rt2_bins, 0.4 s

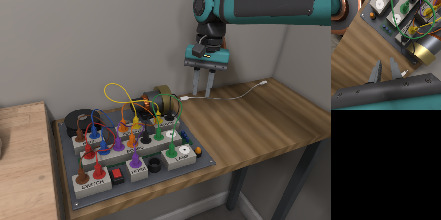R 637 179 100, -12 5 -99, 38 92 0, 24. Camera 52 408 461, 80 -18 -57, -18 -98 5

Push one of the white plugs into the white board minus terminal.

0 160 120 121 145 158 35 200
